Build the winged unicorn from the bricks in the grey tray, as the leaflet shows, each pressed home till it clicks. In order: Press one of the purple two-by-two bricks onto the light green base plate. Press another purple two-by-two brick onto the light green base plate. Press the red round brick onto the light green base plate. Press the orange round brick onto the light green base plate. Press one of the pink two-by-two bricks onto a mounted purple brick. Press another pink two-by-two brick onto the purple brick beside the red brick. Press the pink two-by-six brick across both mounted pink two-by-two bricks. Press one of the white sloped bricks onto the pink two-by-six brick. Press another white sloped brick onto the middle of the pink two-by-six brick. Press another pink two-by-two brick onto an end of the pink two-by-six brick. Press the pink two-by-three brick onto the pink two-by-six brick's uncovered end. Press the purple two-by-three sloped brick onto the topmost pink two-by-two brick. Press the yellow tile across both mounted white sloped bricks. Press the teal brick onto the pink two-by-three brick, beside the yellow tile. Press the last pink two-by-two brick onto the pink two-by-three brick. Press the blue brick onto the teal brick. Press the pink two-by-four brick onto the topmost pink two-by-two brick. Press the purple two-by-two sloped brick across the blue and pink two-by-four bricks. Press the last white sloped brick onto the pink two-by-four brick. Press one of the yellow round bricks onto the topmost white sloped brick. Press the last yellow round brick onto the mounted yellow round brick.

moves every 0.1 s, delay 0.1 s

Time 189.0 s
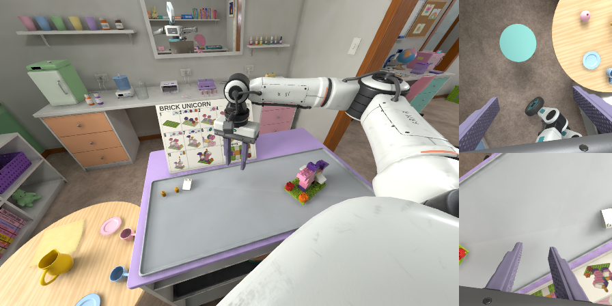C540 R495599353501600500407501536046e564530339 L368589193500600500493500600128e402552132 E463540

R438517503500486501500
R438517504500487501500
R440519504501488501500
R449524503501489501500
R461528502501491501500
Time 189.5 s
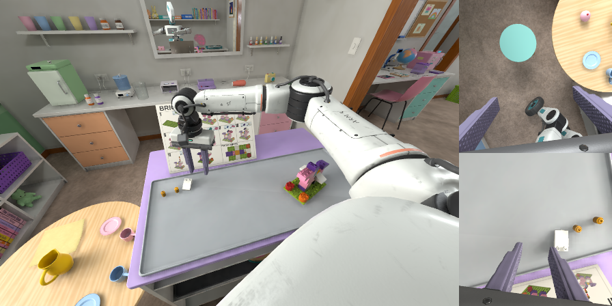C540 R464608354501600499401501515046e537533341 L368589193500600500493500600128e402552132 E463540

R476523503501494501500
R489515503
R497507502
hold
R500500501
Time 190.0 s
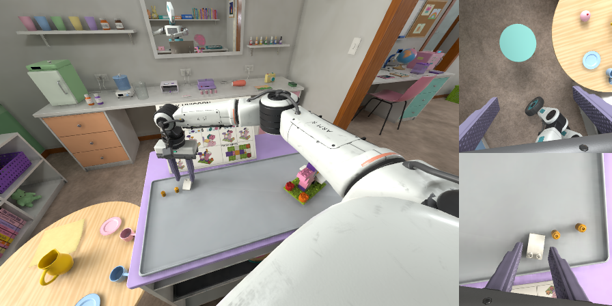C540 R452618354500600500400500505046e525539338 L368589193500600500493500600128e402552132 E463540

hold
hold
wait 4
R501507500
R501516500
R501521500
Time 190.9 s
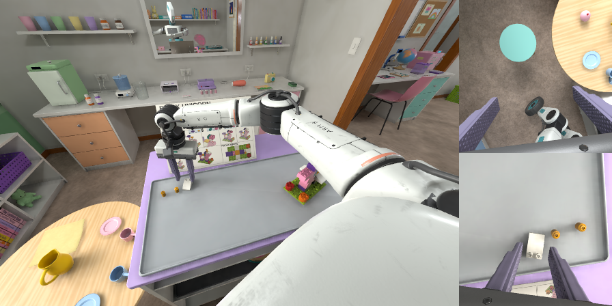C540 R452619354500600500400500505046e525540338 L368589193500600500493500600128e402552133 E463540

R499520500
R500515500
R500509500
R500505500
R500503500
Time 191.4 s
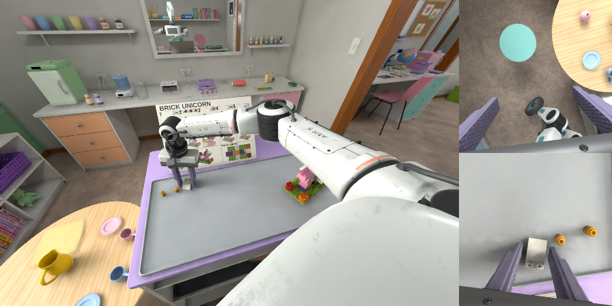C540 R453628354500600500400500505046e524544337 L368589193500600500493500600128e402552132 E463540

hold
hold
R500500500500500500460
R500500500500500500460
R500500500500500500460
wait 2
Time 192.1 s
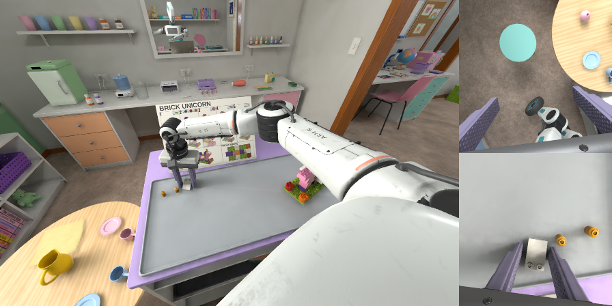C540 R453629354500600500400500505031e524545337 L368589193500600500493500600128e402552132 E463540

R500500500500500500490
R500500500500500500490
R500500500500500500490
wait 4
R500490500
R501479500
R505468499500501500500
R513462499500503500500
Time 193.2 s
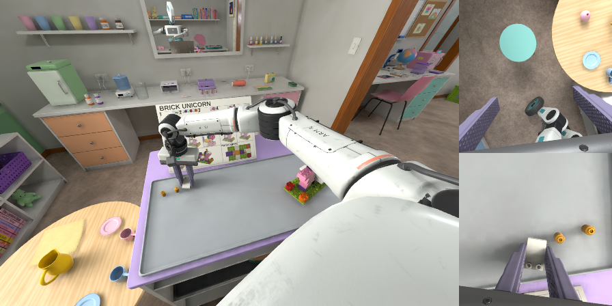C540 R453623354500600500400500505031e526540338 L368589193500600500493500600128e402552132 E463540

R528466498500506500500
R543475496499510500500e545483508 Le500500500
R556481495499513500500
R563482495499515499500
R566482495499515499500
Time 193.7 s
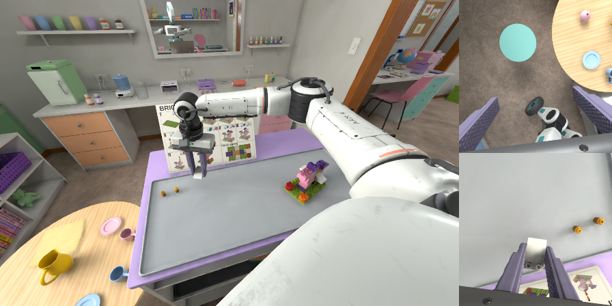C540 R474607352499600501403499522031e552532341 L368589193500600500493500600128e402552132 E463540

R566482494499515499500
R566483494499515499500
R566484495499516499500
R566485494499516499500
R566486494499515499500
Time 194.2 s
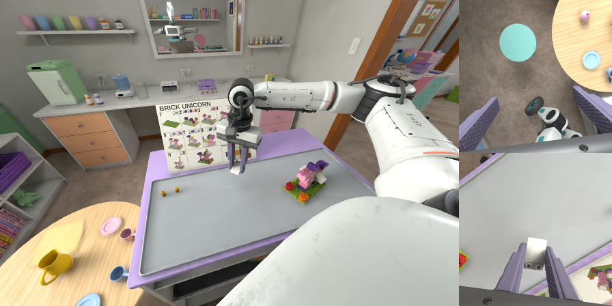C540 R510598350499600501413499550031e587532330 L368589193500600500493500600128e402552132 E463540

R567487495499515499500
R567487495499516499500
R566488495499516499500
R564489495500515499500
R556492495500512499500e526514460
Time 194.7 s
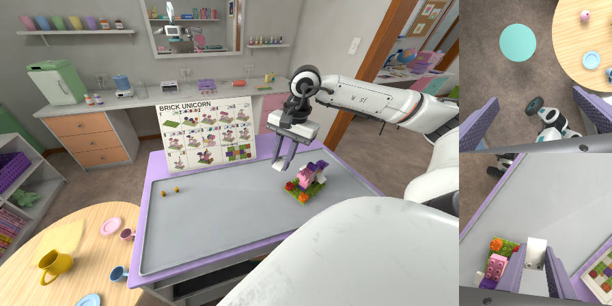C540 R542591347499600500429499570031e608536312 L368589193500600500493500600128e402552132 E463540

R545496496499510499500e517513470
R529503498499507499500e510509480
R515508499
R505506500500501499500
hold
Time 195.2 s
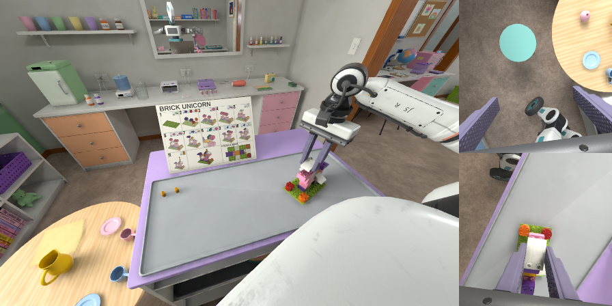C540 R562591345499600500441500581031e617542297 L368589193500600500493500600128e402552132 E463540

hold
hold
hold
R500502500
R500505501
R500508501
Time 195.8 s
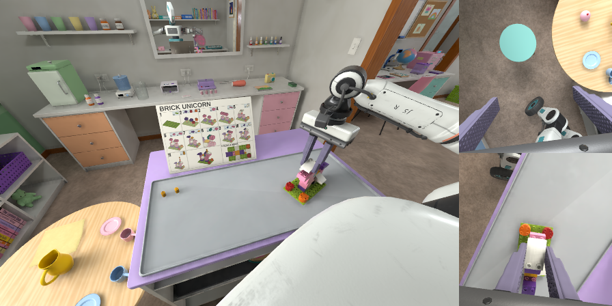C540 R563592345500600500441500581031e617542297 L368589193500600500493500600128e402552132 E463540

R500510500
R500510500
R500509501
R501507501
R501505500
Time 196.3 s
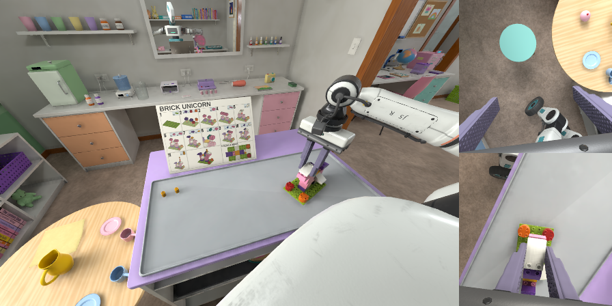C540 R563597345500600500441500581031e618542296 L368589193500600500493500600128e402552132 E463540

R501504500
hold
hold
R502504501
R503505501
hold
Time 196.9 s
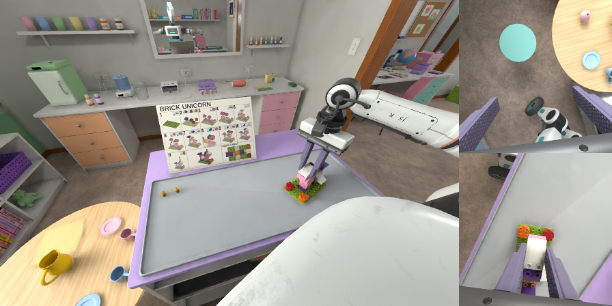C540 R563598346500600500441500581031e618542296 L368589193500600501493499600128e402552133 E463540

hold
R504507502
R505509503
R506510503
R506512503
hold
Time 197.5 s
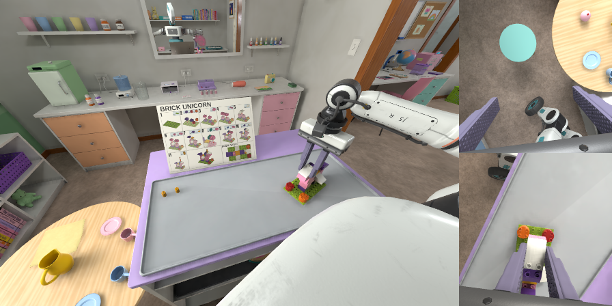C540 R563599346499600500441500581031e618542295 L368589193500600501493499600128e402552133 E463540

hold
hold
R507511503
R507512504
R508513504
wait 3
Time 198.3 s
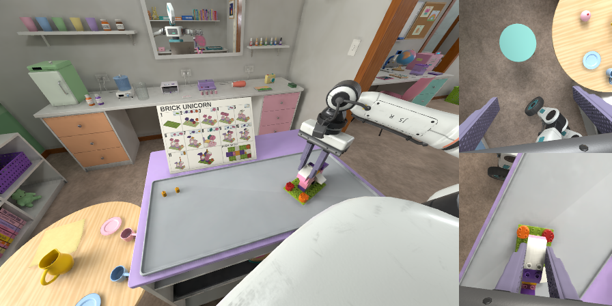C540 R563599346498600500441499581031e619542295 L368590193500600501493499600128e403552133 E463540

R504506502
R502501501500501498510
R501500500
hold
hold
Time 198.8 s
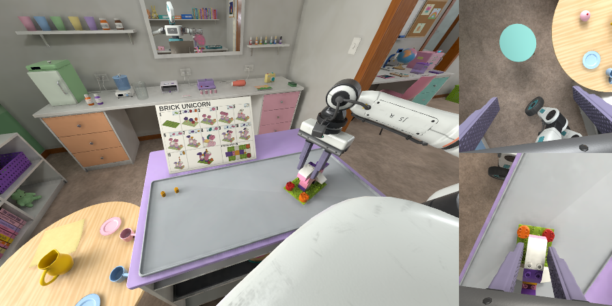C540 R563599345499600499442500581041e618542295 L368589193500600500493500600128e402552132 E463540

hold
hold
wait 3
R499501500
hold
hold
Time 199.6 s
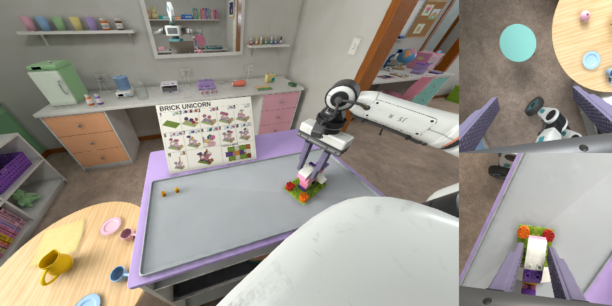C540 R563599345500600500442500581041e618541295 L368589193500600500493500600128e402552132 E463540

hold
R500491500
R499481500500500500488
R495473500e496501509
R489470500500499500500e493499515
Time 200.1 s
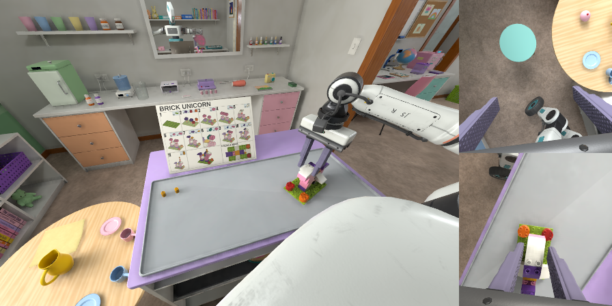C540 R562592345500600500442500581041e617541297 L368589193500600500493500600128e402552133 E463540

R475479501500498500500
R460491501500497500500
R448502501500495500500
R440508501500495500500
R437511501500495500500
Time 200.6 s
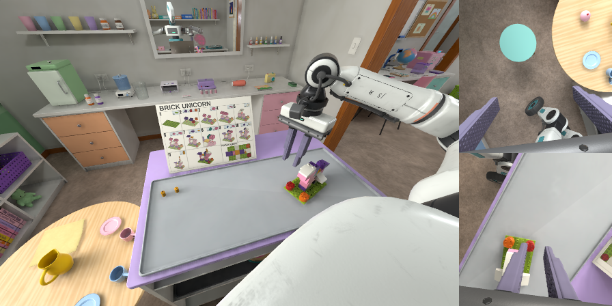C540 R539587346501600500436500577029e605535315 L368588193500600500493500600128e402552133 E463540

R436512501500495501500e456487540
R436513501500495501500e452488537
R436514502500495501500e449490533
R436515502500495501500e444494529
R436515502501495501500e442497524
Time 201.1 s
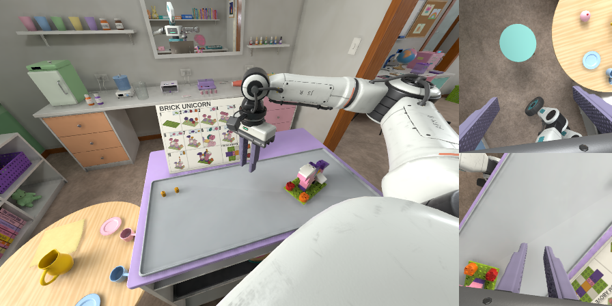C540 R508594346501600499430501571029e584530332 L368589193500600500493500600128e402552132 E463540

R436516502501495501500e440500519
R436516502501495501500e441500513
R436517502500495501500
R436517503500495501500
R437518503501495502500
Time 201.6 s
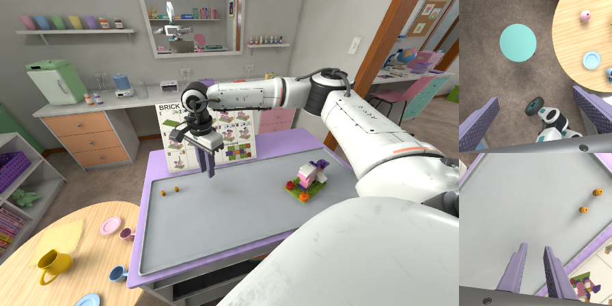C540 R473602347501600499423502564029e550529341 L368588193500600500493500600128e402552133 E463540

R439519503501496502500
R447524503501496501500
R458529503501497501500
R475524503501498501500
R488515503
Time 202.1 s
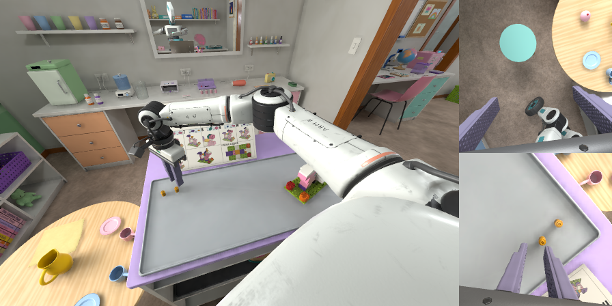C540 R444615347501600499419501558029e517538335 L368588193500600500493500600128e402552133 E463540

R496507503
hold
hold
hold
hold
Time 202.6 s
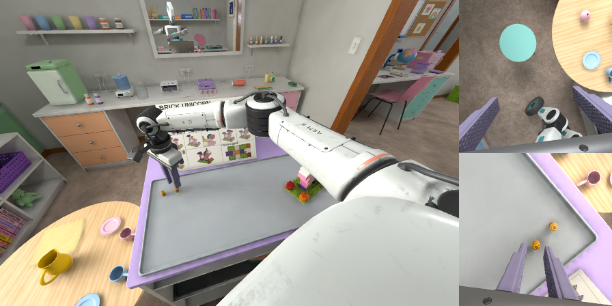C540 R443617348500600500419500558029e516539335 L368588193500600500493500600128e402552133 E463540

hold
R500500501
hold
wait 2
R500507500
R500515500
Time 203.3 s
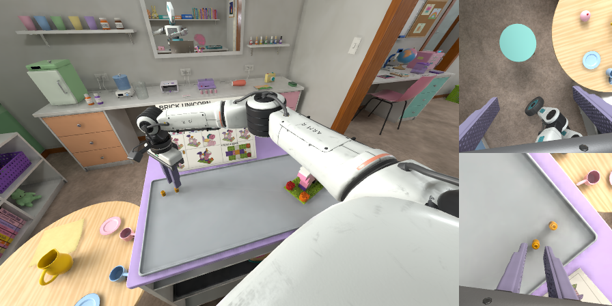C540 R443617348500600500419500558029e516539335 L368588193500600500493500600128e402552133 E463540

R500519500
R500519500
R500515500
R500510500
hold
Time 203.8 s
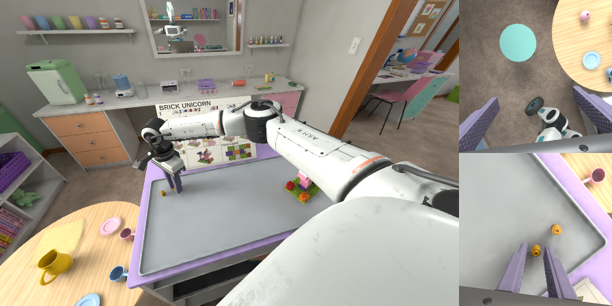C540 R443626348500600500419500558029e515544334 L368588193500600500493500600128e402552133 E463540

hold
R500500500500499500471
hold
R500500500500500500500
hold
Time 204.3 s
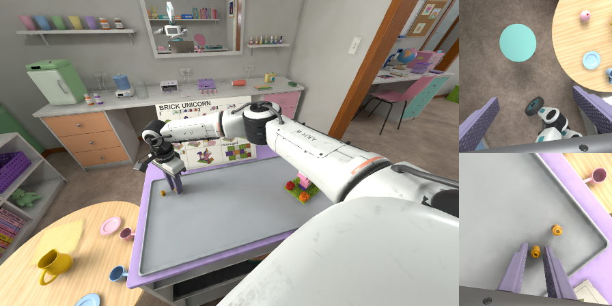C540 R443627348500600500418500558015e515544334 L368588193500600500493500600128e402552133 E463540

hold
hold
R502490500
R506479500
R518470500500499500500
R532466500
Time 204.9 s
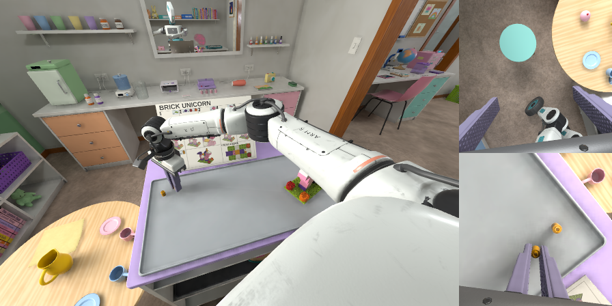C540 R445621348500600500418500558015e520540336 L368588193500600500493500600128e402552133 E463540

R548468501499498500500
R560474501499497499500
R566477501499497499500
R568478501499497499500e565487500
R568478500499497499500e567487493
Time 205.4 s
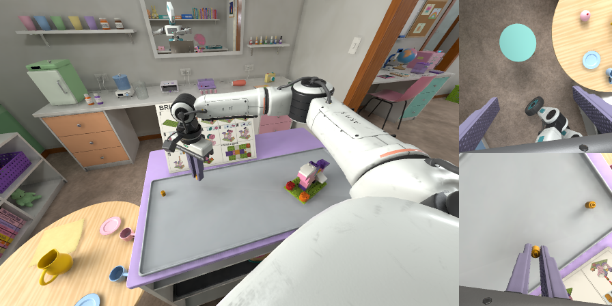C540 R474606348499600501416499554015e553531341 L368588193500600500493500600128e402551133 E463540

R568479500499496499500
R568480500499496499500
R568481501500497499500
R569482501500497499500
R569482501499497499500
